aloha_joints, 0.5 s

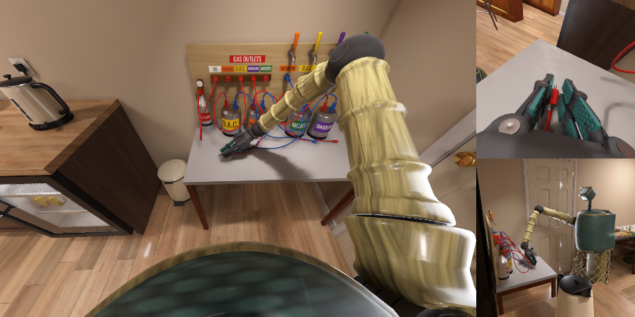R joints 115 16 20 90 42 -48 44, 780 -14 59, -11 82 -56, 99 14 1, 19. Torso joints 558. Base. Camera 131 -10 687, 69 -8 -72, -12 -99 0
[2.005, 0.272, 0.346, 1.567, 0.736, -0.835, 0.771, 0.17, 0.558, 0.000, 0.000, 0.000]

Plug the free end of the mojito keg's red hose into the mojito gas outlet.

[2.247, 0.399, 0.317, 1.786, 0.898, -0.623, 0.858, 0.00, 0.556, 0.000, 0.000, 0.000]
